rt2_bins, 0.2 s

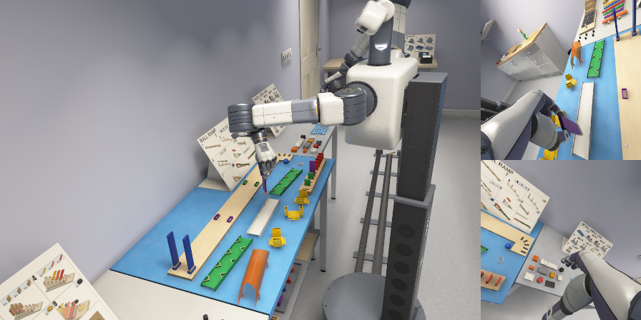R 409 -473 334, 0 0 -100, 100 0 0, 96, tips 15 -12 123, 21 106 124, 4 106 125, -13 107 122, -28 104 102. L 436 182 166, 0 0 -100, 79 -61 0, 12, tips 15 -28 124, 15 -66 125, 6 -45 63, -10 -42 56, -22 -41 51. Base. Camera -291 1254 842, 56 -71 -42, -81 -58 -9

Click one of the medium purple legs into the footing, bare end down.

0 128 128 128 128 128 128 0 128 128 128 128 128 128 128 128 128 128 128 128 128 128 128 141 154 127 127 128 99 255 128 128 128 128 128 128 128 128 128 128 128 128 128 128 128 128 128 128
